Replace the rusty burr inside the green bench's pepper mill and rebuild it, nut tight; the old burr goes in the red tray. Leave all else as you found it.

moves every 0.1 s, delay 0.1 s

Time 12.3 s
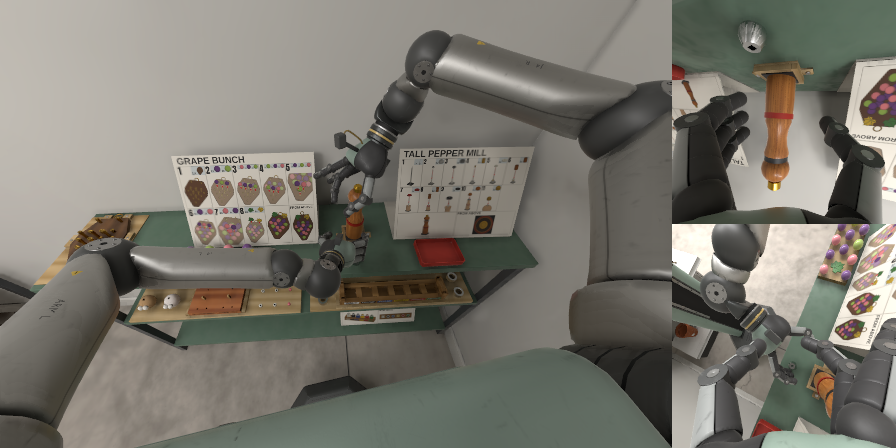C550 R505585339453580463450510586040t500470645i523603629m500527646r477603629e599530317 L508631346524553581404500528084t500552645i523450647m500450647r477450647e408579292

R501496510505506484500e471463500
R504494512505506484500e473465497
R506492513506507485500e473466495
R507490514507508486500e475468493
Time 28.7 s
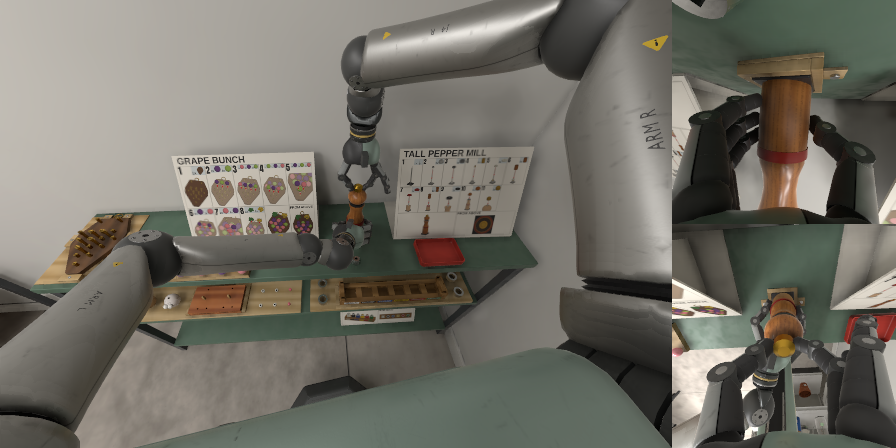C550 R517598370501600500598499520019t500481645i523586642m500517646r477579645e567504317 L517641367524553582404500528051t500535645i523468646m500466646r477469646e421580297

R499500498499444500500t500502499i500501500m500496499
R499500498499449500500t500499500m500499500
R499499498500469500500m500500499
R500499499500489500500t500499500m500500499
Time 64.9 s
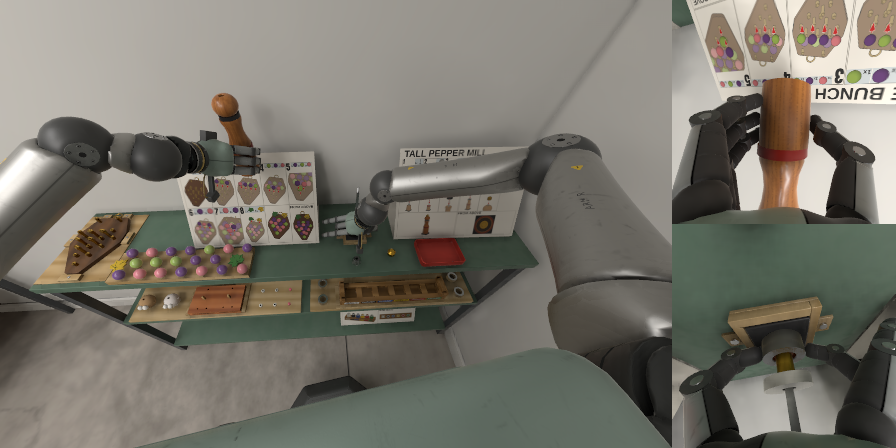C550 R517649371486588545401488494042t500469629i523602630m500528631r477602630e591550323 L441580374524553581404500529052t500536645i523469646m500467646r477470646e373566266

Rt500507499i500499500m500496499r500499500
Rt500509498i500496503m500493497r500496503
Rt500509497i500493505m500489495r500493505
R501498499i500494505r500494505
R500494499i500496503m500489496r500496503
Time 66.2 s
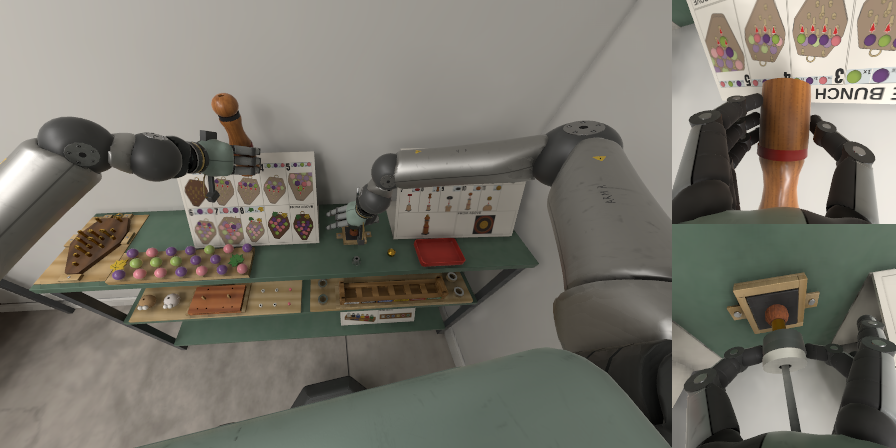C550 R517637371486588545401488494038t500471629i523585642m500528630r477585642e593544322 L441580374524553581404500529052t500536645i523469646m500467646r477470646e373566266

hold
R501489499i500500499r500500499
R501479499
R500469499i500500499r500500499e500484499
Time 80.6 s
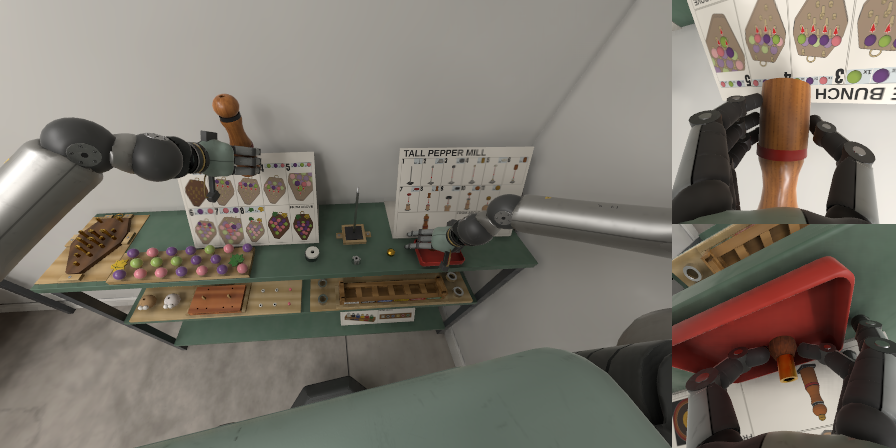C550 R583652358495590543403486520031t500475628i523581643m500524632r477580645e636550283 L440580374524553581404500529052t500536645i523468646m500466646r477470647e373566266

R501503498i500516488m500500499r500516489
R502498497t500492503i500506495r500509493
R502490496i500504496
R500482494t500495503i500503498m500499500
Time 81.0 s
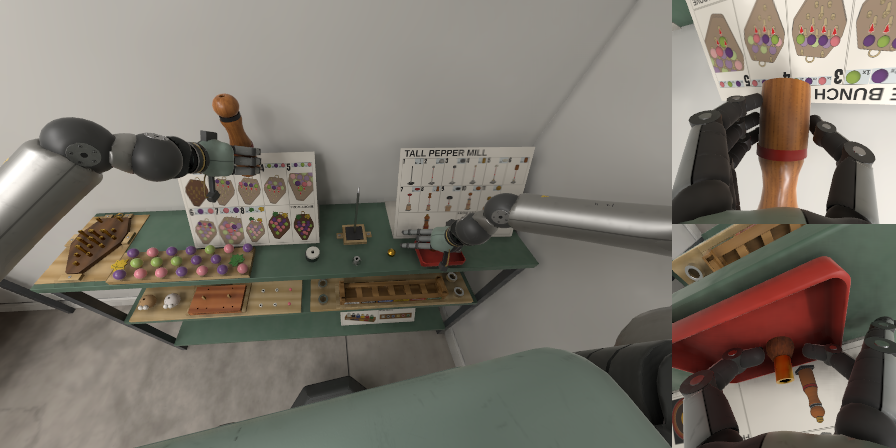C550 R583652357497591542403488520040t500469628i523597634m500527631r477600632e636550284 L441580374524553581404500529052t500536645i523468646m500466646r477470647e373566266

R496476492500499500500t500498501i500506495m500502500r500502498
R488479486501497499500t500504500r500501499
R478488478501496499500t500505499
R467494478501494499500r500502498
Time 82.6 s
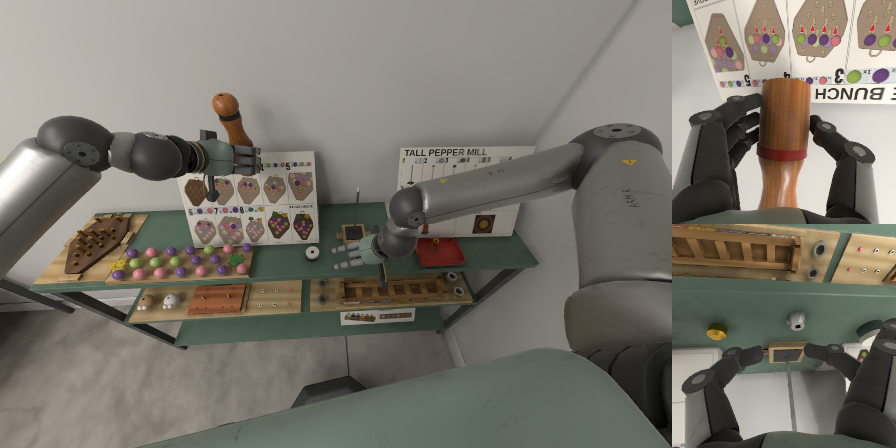C550 R523639340485589543403496476042t500469629i523603629m500529631r477601631e600544319 L441580374524553581404500529052t500536645i523468646m500466646r477470647e373566266

R494499498
hold
R501499499
hold
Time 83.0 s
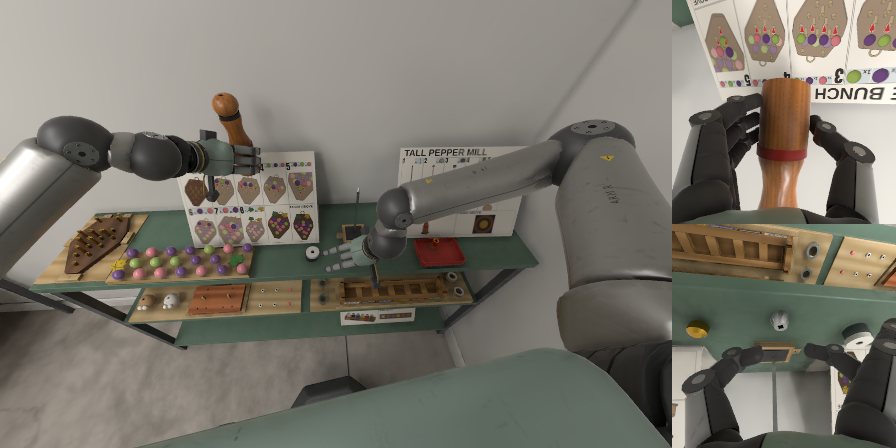C550 R518639340484589543404496473042t500469629i523603629m500529631r477601631e596544321 L441580374524553581404500529052t500536645i523468646m500466646r477470647e373566266

hold
hold
R502500499
hold
hold
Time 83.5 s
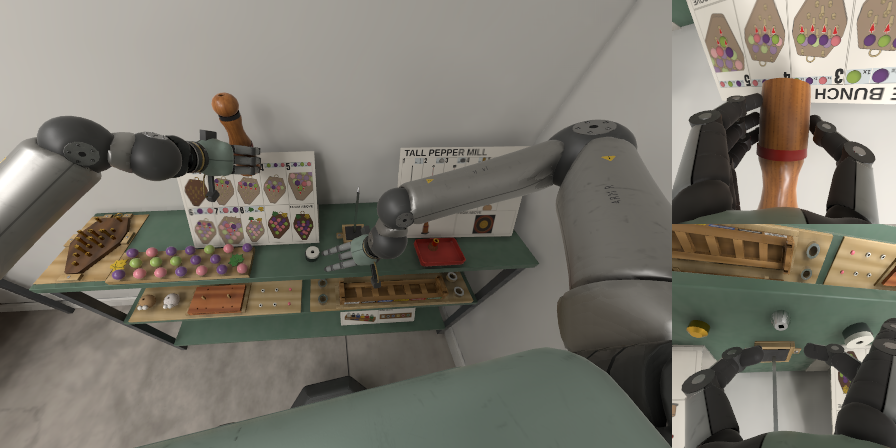C550 R519639340484589543404496473042t500469629i523603629m500529631r477601631e596544321 L441580374524553581404500529052t500536645i523468646m500466646r477470647e373566266

hold
R499505501
R499513503e497506502
R499519504
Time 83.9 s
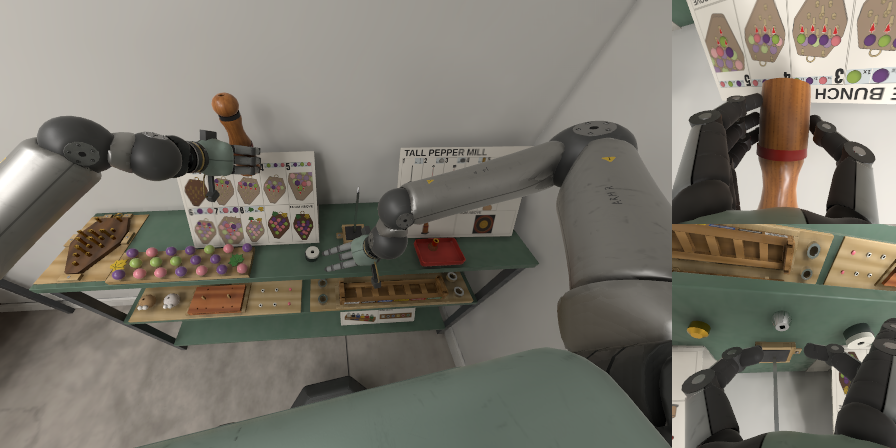C550 R519640340484589543404496473042t500469629i523603629m500529631r477601631e596545321 L440580374524553581404500529052t500536645i523468646m500466646r477470647e373566266

R498521505
R499520504
R499517504t500503500m500498500r500502498
R499513503t500506500m500495500
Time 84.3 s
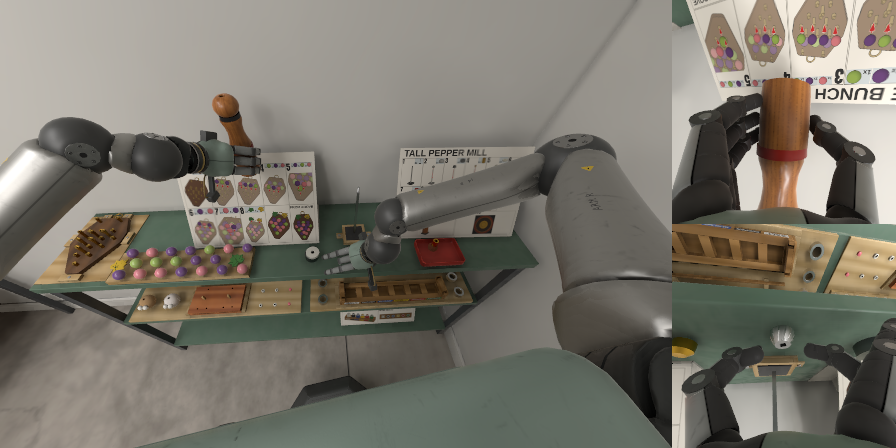C550 R518650342485589543404496473042t500469629i523603629m500529631r477601631e595550322 L441580374524553581404500529052t500536645i523468646m500466646r477470647e373566266

R500510502m500495500
R500505500m500495500r500502498
Rt500503500i500499501m500495500
R500502499m500495500
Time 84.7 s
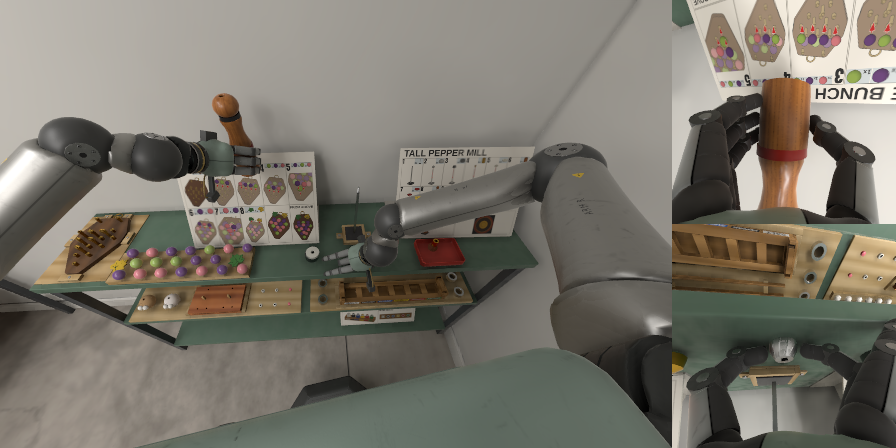C550 R518654344484589543404496473032t500474629i523604628m500524631r477600631e595553322 L441580374524553581404500529052t500536645i523468646m500466646r477470647e373566266

Rt500503500m500495500
Rt500503500m500495500
Rt500501500m500500499
Rt500503499i500497503m500493497r500501499
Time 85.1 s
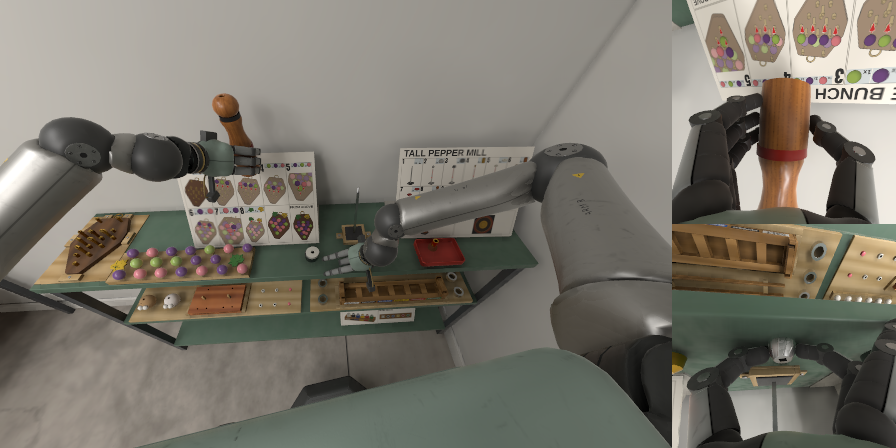C550 R518654344484589543404496473026t500476629i523604628m500519631r477600632e595553322 L440580374524553581404500529052t500536645i523468646m500466646r477470647e373566266

Rt500508496i500494505m500486492r500498501
R500500499t500511495i500492507m500480489r500495504
R500495499m500482490r500494505
R501487500t500513495i500494505m500481490r500496503
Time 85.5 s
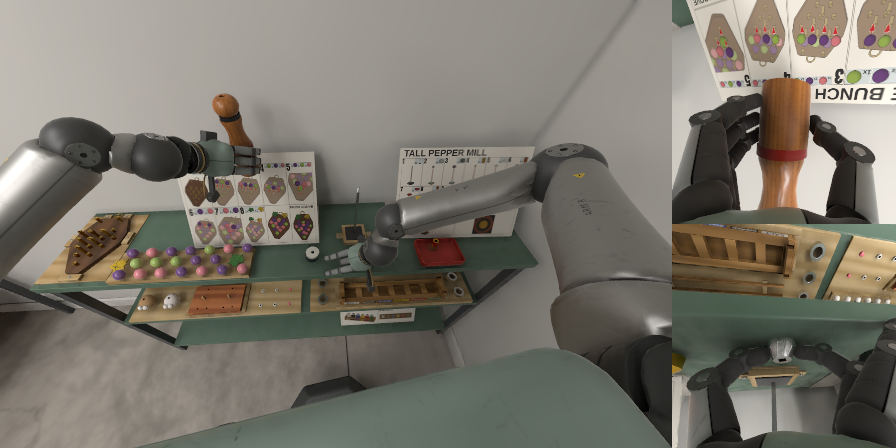C550 R517654344484589542404495473023t500476628i523603629m500517630r477594636e595553322 L440580374524553581404500529052t500536645i523468646m500466646r477470647e373566266

R503475503501502499500t500513494i500494505m500481490r500497502
R504465507500504499500t500510495i500494505m500486493r500497502e498477501
R506458510500506500500t500506497i500494505m500491496r500497502e500472500
R507453514500508500500t500507497i500493505m500489495r500497502e500468498
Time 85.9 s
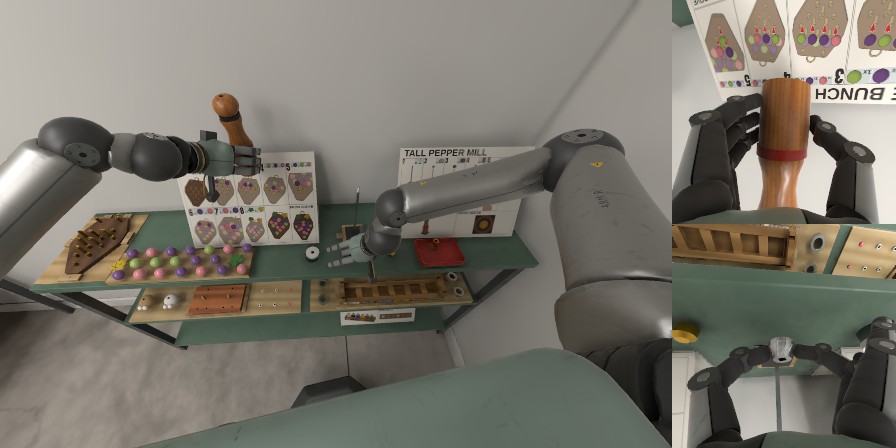C550 R519642346486589543403496476023t500477629i523595636m500517630r477590639e595547321 L441580374524553581404500529052t500536645i523468646m500466646r477470647e373566266

R508452515500509500500t500509496m500487494
R508452515500508499500t500510495m500485492
R508453515500508499500t500511494i500497502m500483490e497467495
R508454515500509500500t500512493i500497502m500481489e496460492
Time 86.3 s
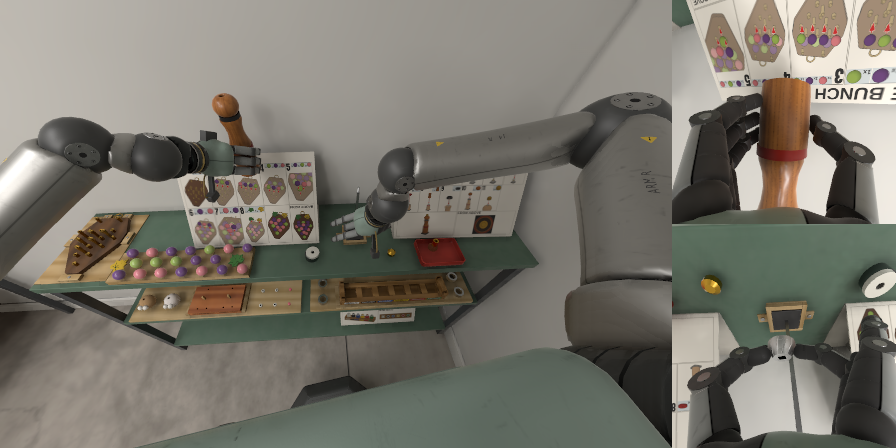C550 R522622353491589544401496489023t500477629i523589640m500517631r477588641e597534320 L441580374524553581404500529052t500536645i523468646m500466646r477470647e373566266

R508454516500508500500t500513493m500480488e495457489
R508455518500508499500t500514493m500479488e495465490
R507458523500508499500e493470491
R505464526500506500500e491474492
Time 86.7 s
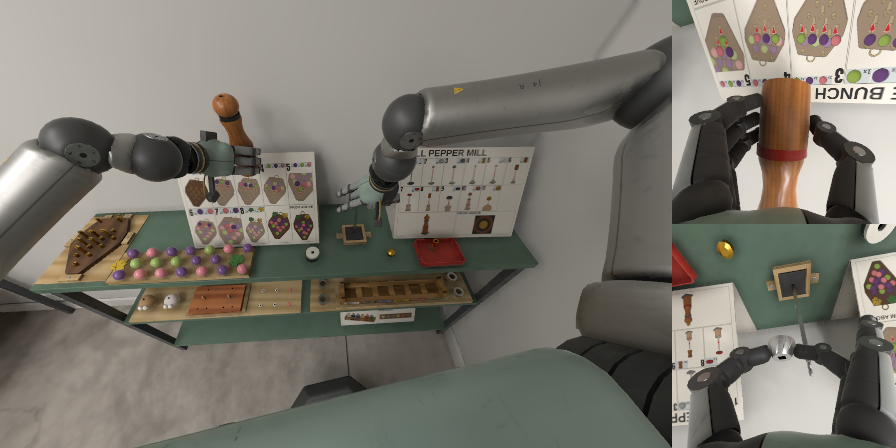C550 R526603361497589545400496501023t500477629i523586642m500517631r477588641e596517315 L441580374524553581404500529052t500536645i523468646m500466646r477470647e373566266

R503474523501504500500e492483496
R502483516501503500500
R502492507
hold
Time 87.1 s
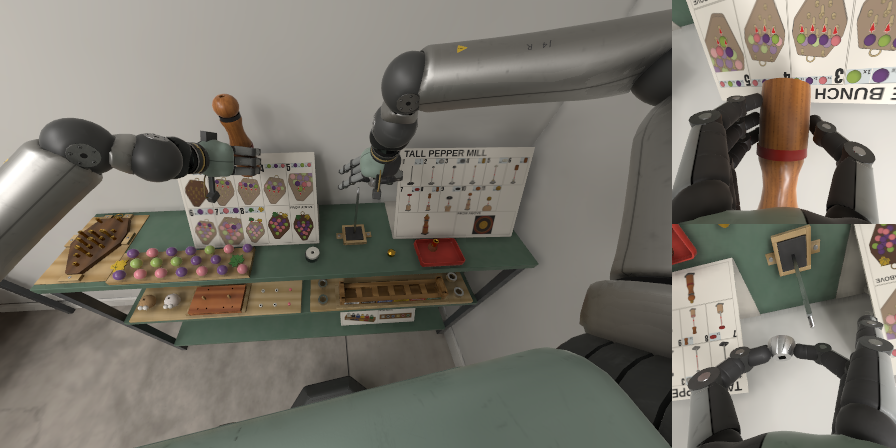C550 R527593370500589546400496507023t500477629i523586642m500517631r477588641e593510313 L441580374524553581404500529052t500536645i523468646m500466646r477470647e373566265

R501499499
hold
R499500499
R495500499500501500500
R489500499
R483500500499502500500
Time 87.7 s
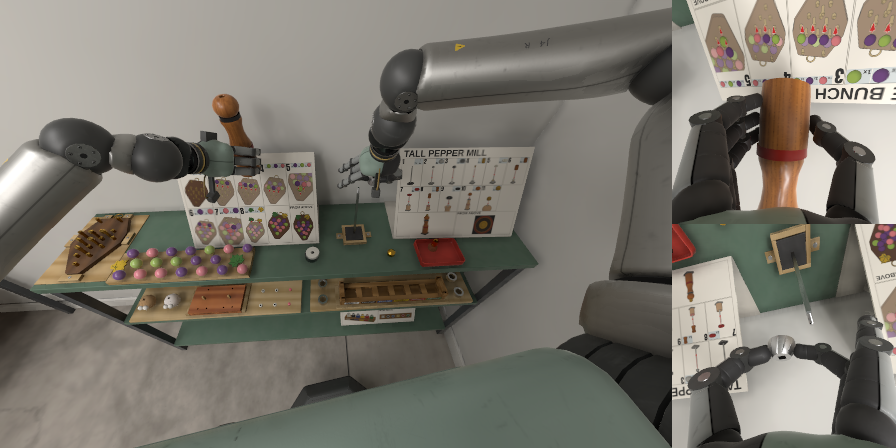C550 R526593370500589546400496507023t500477629i523586642m500517631r477588641e592509313 L440580374524553581404500529052t500536645i523468646m500466646r477470647e373566266

R481500500499502499500
R482500500
R487500500500501500500
R493499499
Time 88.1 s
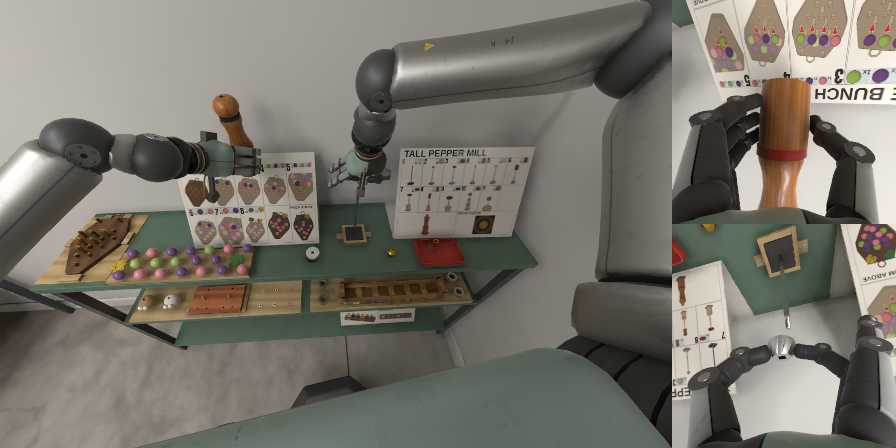C550 R518593371502589545401497510023t500477629i523586642m500517631r477588641e584509316 L441580374524553581404500529052t500536645i523468646m500466646r477470647e373566265

hold
hold
hold
R501503498
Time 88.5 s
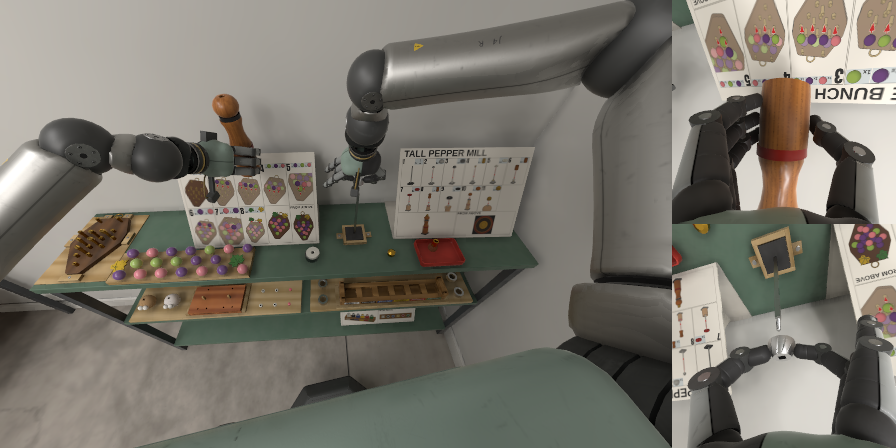C550 R516594371502590544401497511023t500477629i523586642m500517631r477588641e581509317 L441580374524553581404500529052t500536645i523468646m500466646r477470647e373566265

R502507497
R502508497499500499500
R502506499
R501505500
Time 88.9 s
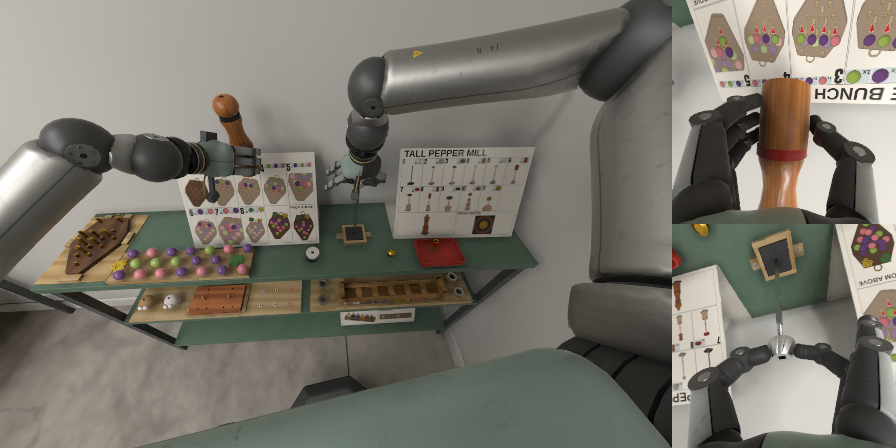C550 R517596370502590544401497511023t500477629i523586642m500517631r477588641e581510317 L441580374524553581404500529052t500536645i523468646m500466646r477470647e373566265

R501504500
R501504499
R501504498
Lm500516497r500513496
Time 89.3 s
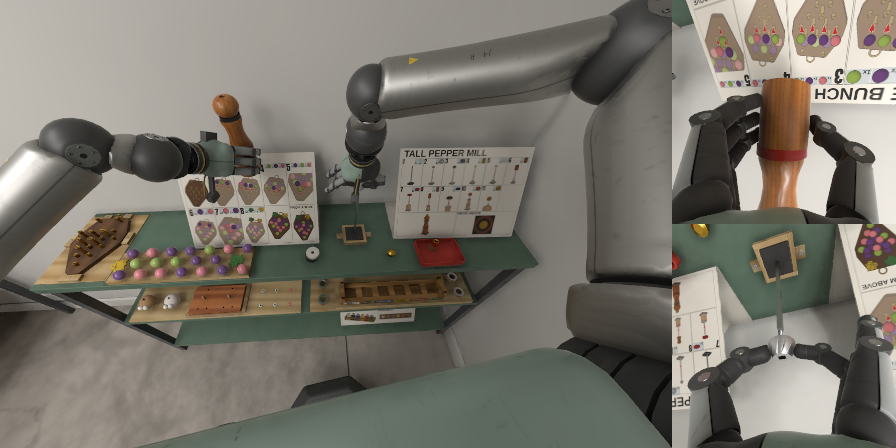C550 R517599371503590544401498511023t500477629i523586642m500517631r477588641e581511318 L441580374524553581404500529052t500536645i523468646m500466646r477470647e373566265

hold
hold
R501503499e497501501
R501507499e497502502
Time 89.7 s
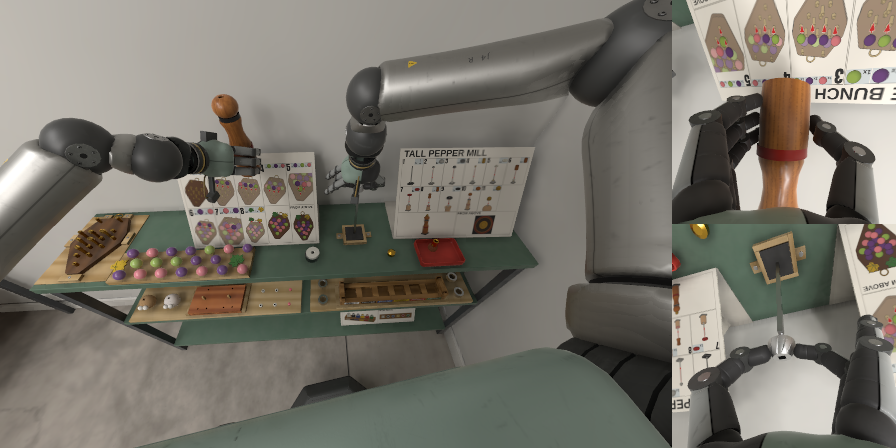C550 R517599370503590544401498511023t500477629i523586642m500517631r477588641e581512318 L441580374524553581404500529052t500536645i523468646m500466646r477470646e373566265

R500508499
R500507498
R501506498
R501505498
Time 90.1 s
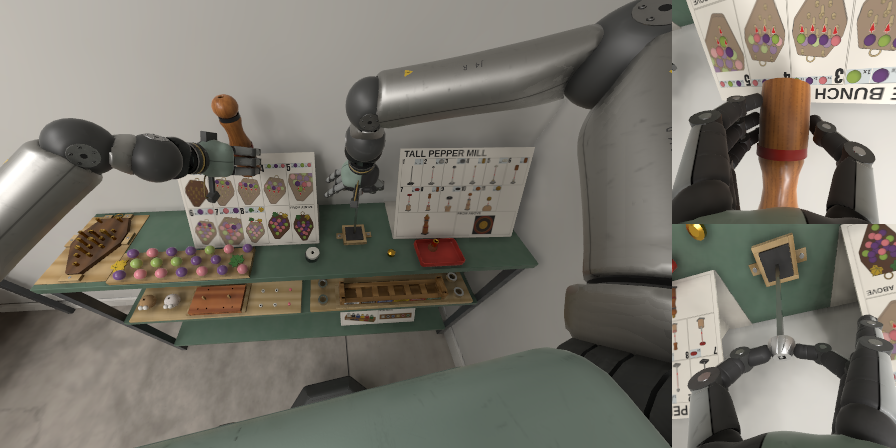C550 R517603370503590544401498511023t500477629i523586642m500517631r477588641e580513319 L441580374524553581404500529052t500536645i523468646m500466646r477470646e373566265

hold
hold
hold
R500508499
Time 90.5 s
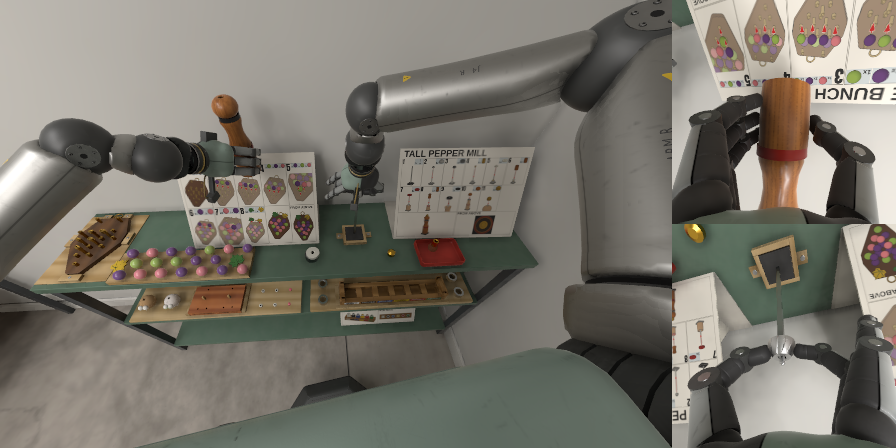C550 R517604370503590544401498511022t500477629i523586642m500517631r477588641e580514319 L441580374524553581404500529052t500536645i523468646m500466646r477470646e373566265

R501518499
R501527499
R500532499
R501536499t500514492m500480489e493519508
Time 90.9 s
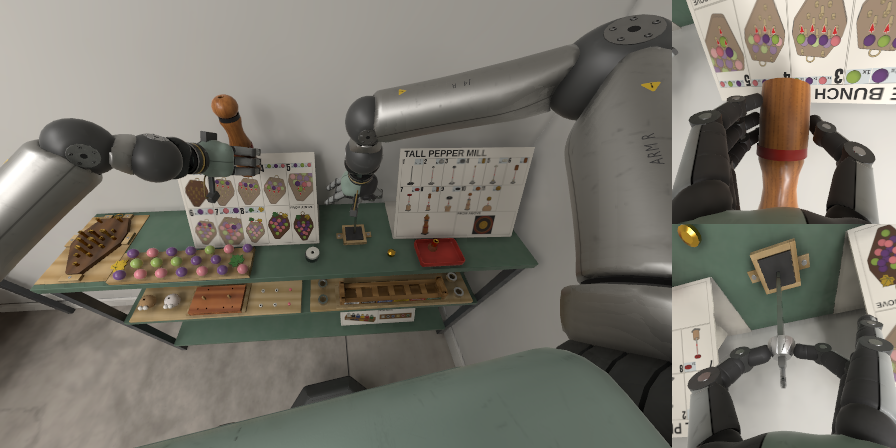C550 R517611371503590544401498511022t500477629i523586642m500517631r477588641e580518321 L441580374524553581404500529052t500536645i523468646m500466646r477470646e373566265

R501536499e494518507
R500535498
R500535498
R501536499
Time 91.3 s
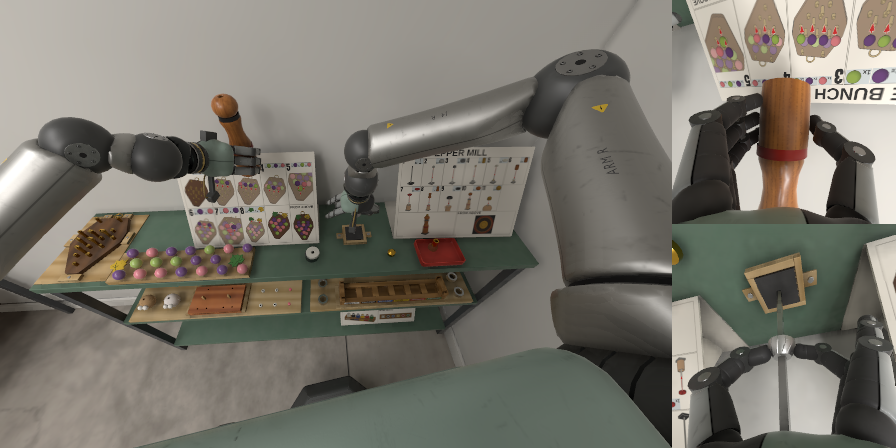C550 R517627371503590544401498511022t500477629i523586642m500517631r477588641e577526324 L441580374524553581404500529052t500536645i523468646m500466646r477470646e373566266

R501536499
R501533499e493521505
R500528499t500511494m500484492e492517504
R500519499t500504498m500494498e494514503
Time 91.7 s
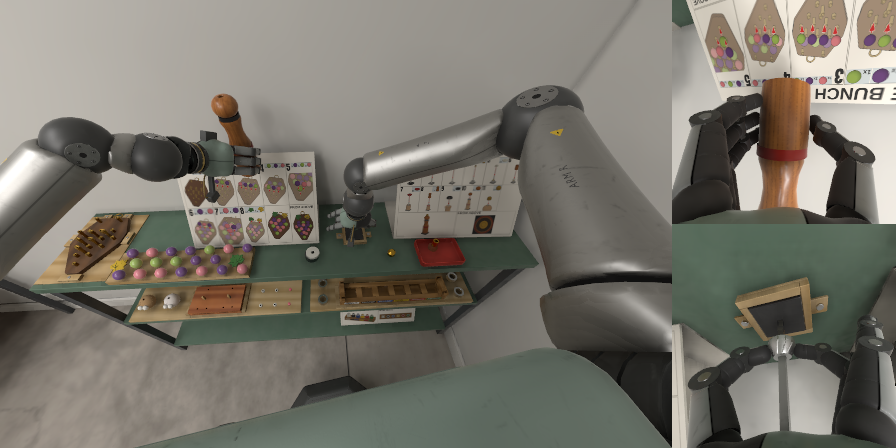C550 R517643371503590543401498511022t500477629i523586642m500518631r477588641e574535327 L441580374524553581404500529052t500536645i523468646m500466646r477470646e373566265

R501512499t500499500m500500501e496509502
R501505499m500501500
Rt500498500
Rt500498500m500502499
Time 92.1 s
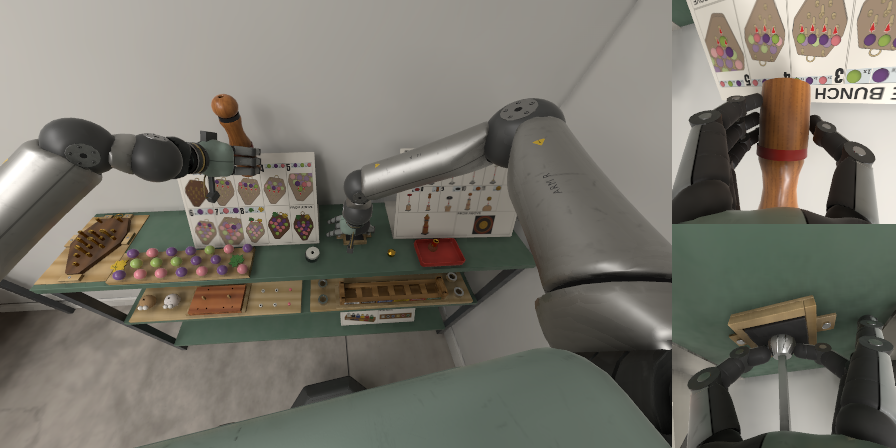C550 R517649371503590544401498511023t500477629i523586642m500518632r477588641e573539328 L441580374524553581404500529052t500536645i523468646m500466646r477470646e373566265

R501500499t500496500m500504500
Rt500493500i500505496m500509499r500505497
Rt500495500i500509494r500508494
Rt500498500i500513491m500504499r500511491
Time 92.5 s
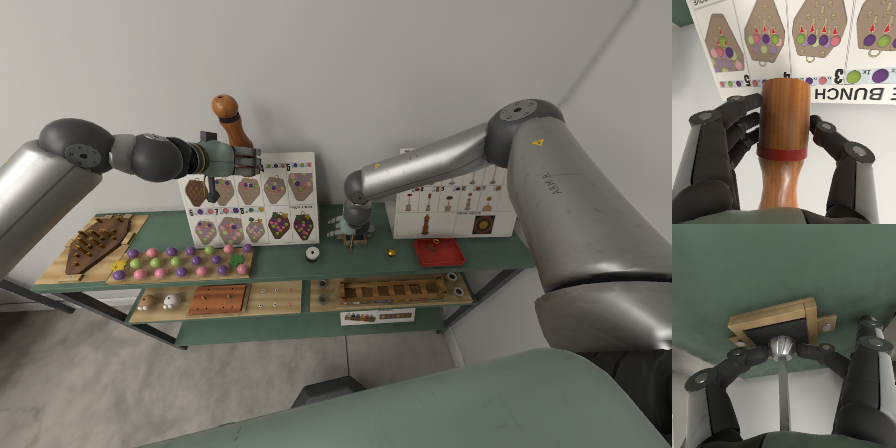C550 R517650371503590544401498511031t500473629i523587641m500522631r477588640e573539328 L441580374524553581404500529052t500536645i523468646m500466646r477470646e373566265

Rt500501500i500510492m500501500r500510492
R500497493r500508494
R499495486i500504497r500505496
R501492480
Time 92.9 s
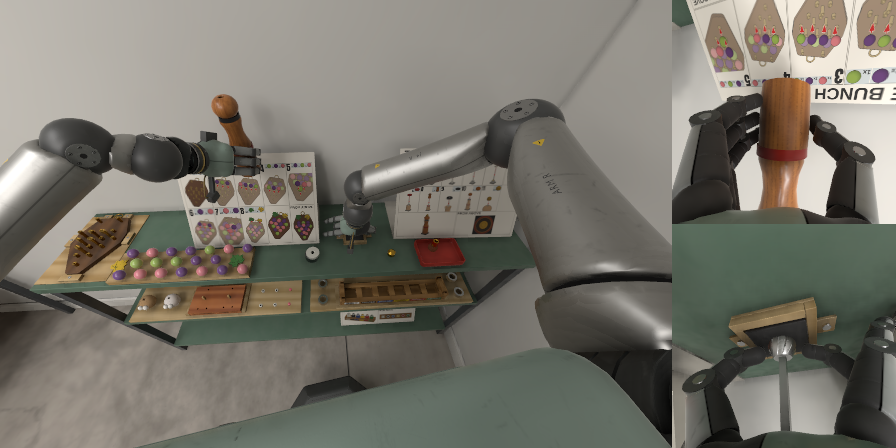C550 R517649370503590544401498511037t500472629i523596635m500526631r477600631e573539328 L441580374524553581404500529052t500536645i523468646m500466646r477470646e373566265

R505490475t500501500i500506494m500499500
R516488473
R529488473500501501500t500504498i500502498m500493497r500500499e533499492
R540488476t500502500i500504496m500498500r500502498e545502487
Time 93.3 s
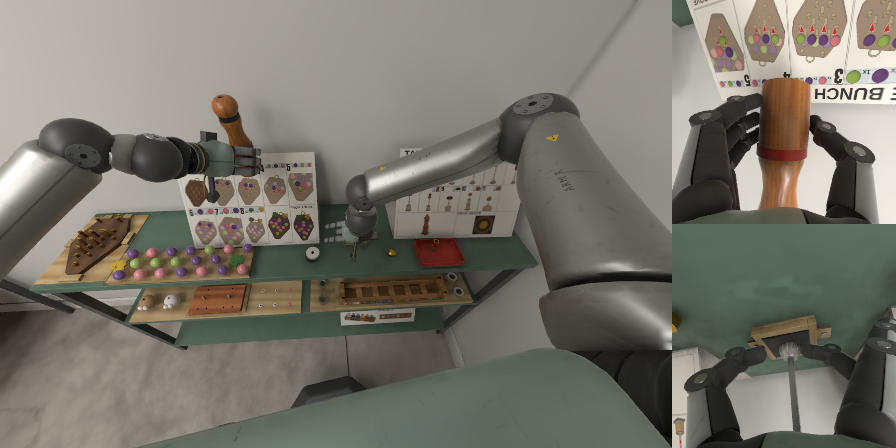C550 R520645360503590544401498511036t500472629i523599633m500526631r477601631e577536327 L441580374524553581404500529052t500536645i523468646m500466646r477470646e373566265

R544488479t500503499i500504497m500495498r500501499
R547489483t500499501i500506495m500502501r500505496
R549491488500501500500t500500501i500504496r500504496e555509472
R549492495r500503497
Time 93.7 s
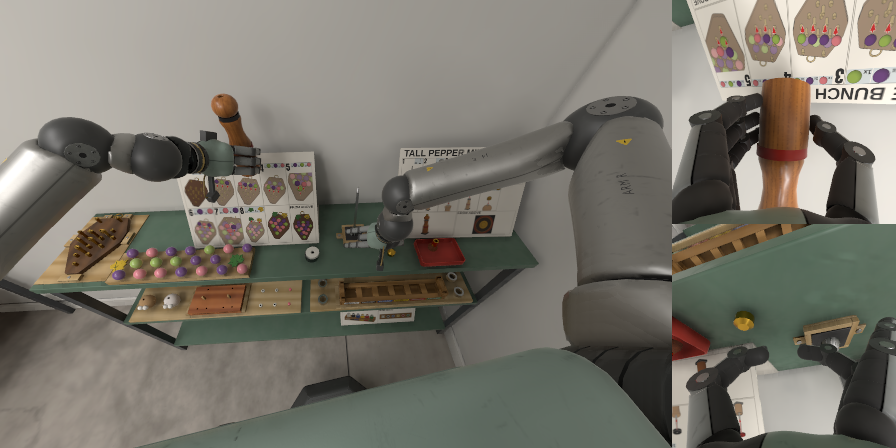C550 R538640351502590544401497511029t500475628i523601631m500522629r477600632e598536319 L441580374524553581404500529052t500536645i523468646m500466646r477470646e373566266

R551494500501501500500i500501499m500501501r500501499
R551494502501501500500i500504496e549513457
R549495502501502500500i500504496e542514456
R550495502e537512455
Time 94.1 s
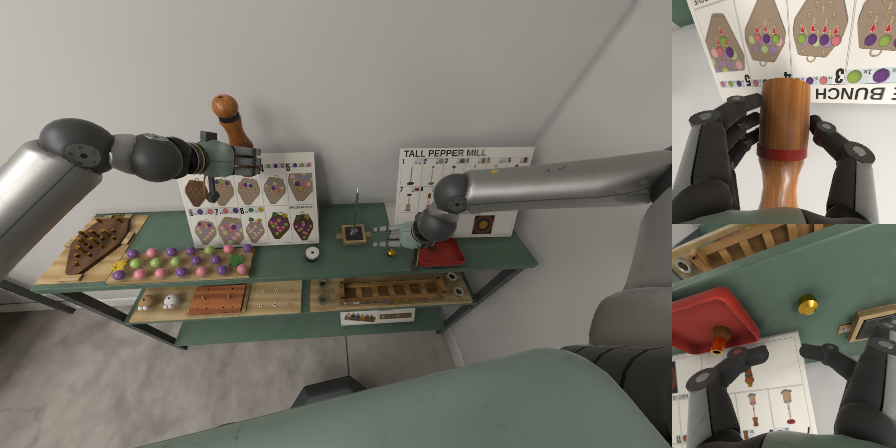C550 R559638351502589545401496513032t500474629i523600631m500524631r477603629e622541302 L440580374524553581404500529052t500536645i523468646m500466646r477470646e373566266

R547494503i500504497
R538495502500501500500
R527496501i500503497
R514497501i500500499
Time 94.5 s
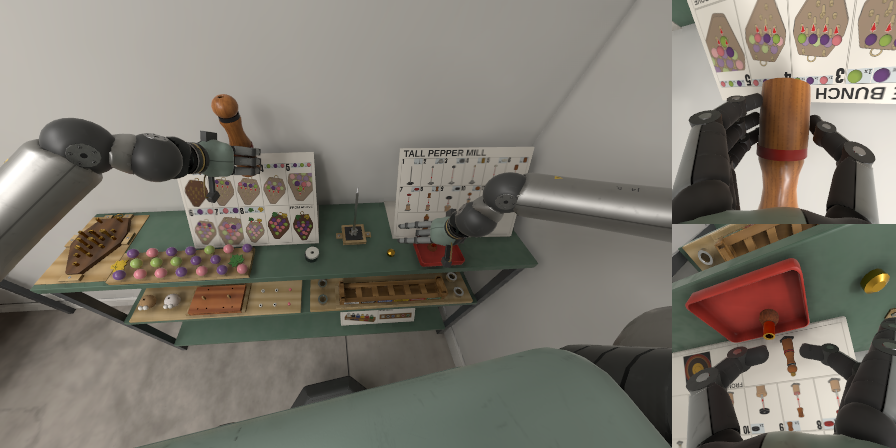C550 R579636353503589545401496514032t500474629i523602630m500524631r477603629e636546283 L440580374524553581404500529052t500536645i523468646m500466646r477470646e372566266

R505499500
hold
Lr500512498
Ri500499501
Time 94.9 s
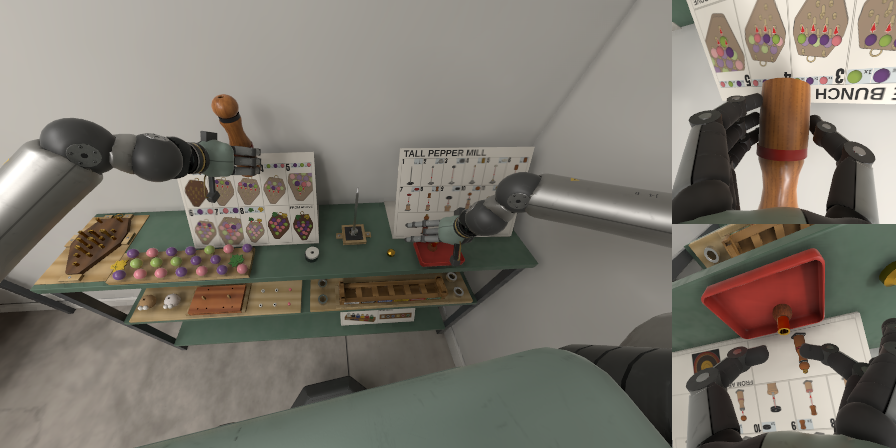C550 R583636353503589545401496515032t500474629i523602629m500524631r477603629e638547279 L440580374524553581404500529052t500536645i523468646m500466646r477470646e373566266

hold
hold
R499498499i500500501
hold
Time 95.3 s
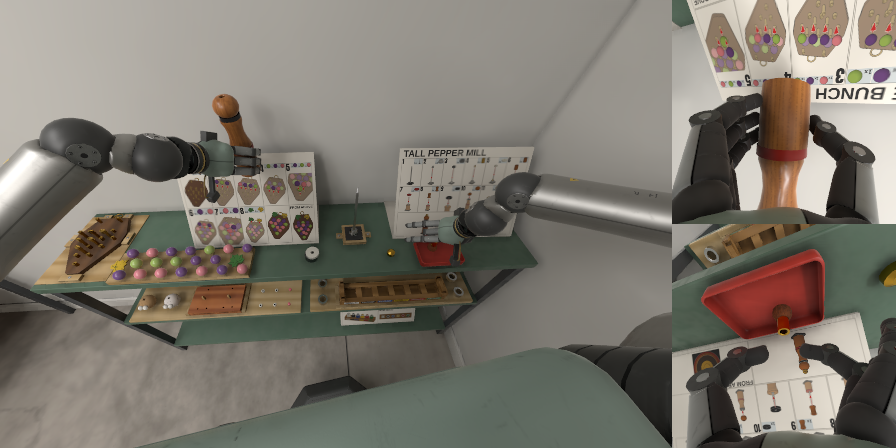C550 R583636353503589545401496515032t500474629i523601630m500524631r477603629e638547280 L440580374524553581404500529052t500536645i523468646m500466646r477470647e373566266

Ri500501499
hold
hold
R499505501i500504497
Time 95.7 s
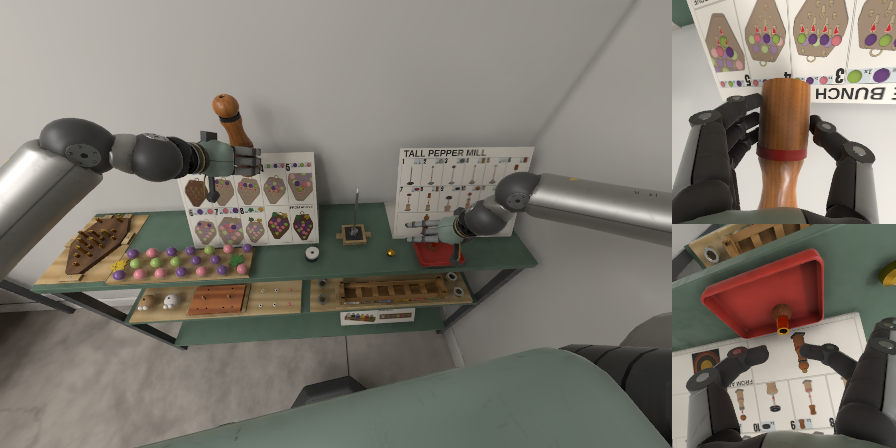C550 R583636353503589545401496515032t500474629i523600632m500524631r477603629e638547280 L440580374524553581404500529052t500536645i523468646m500466646r477470647e373566266

R500511503i500504496
R500516505
R500518506i500501499
R500516506
